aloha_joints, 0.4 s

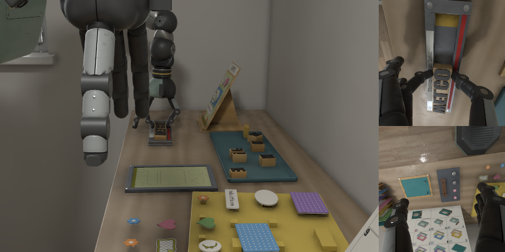R joints 5 125 -9 121 -69 28 32, 366 -481 292, 0 0 -100, 0 100 0, 126, tips 0 -75 145, 23 74 147, 0 74 147, -23 74 147. L joints 95 84 -121 109 -67 -7 -63, 360 481 33, -4 0 -100, 100 4 -4, 31, tips 0 26 145, 23 -77 145, 0 -23 147, -23 -77 145. Torso joints 779. Base. Camera 434 -887 398, 1 96 -26, 100 -1 1
[1.663, 1.463, -2.111, 1.910, -1.178, -0.121, -1.107, 0.25, 0.000, 0.026, 0.145, 0.023, -0.077, 0.145, 0.000, -0.023, 0.147, -0.023, -0.077, 0.145, 0.096, 2.174, -0.156, 2.112, -1.201, 0.487, 0.556, 1.00, 0.000, -0.075, 0.145, 0.023, 0.074, 0.147, 0.000, 0.074, 0.147, -0.023, 0.074, 0.147, 0.779, 0.000, 0.000, 0.000]

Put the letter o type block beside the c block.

[1.663, 1.464, -2.111, 1.910, -1.178, -0.121, -1.107, 0.24, 0.000, 0.027, 0.145, 0.023, -0.078, 0.145, 0.000, -0.023, 0.147, -0.023, -0.078, 0.144, 0.096, 2.174, -0.157, 2.112, -1.201, 0.487, 0.556, 1.00, 0.000, -0.075, 0.145, 0.023, 0.074, 0.147, 0.000, 0.074, 0.147, -0.023, 0.074, 0.147, 0.779, 0.000, 0.000, 0.000]
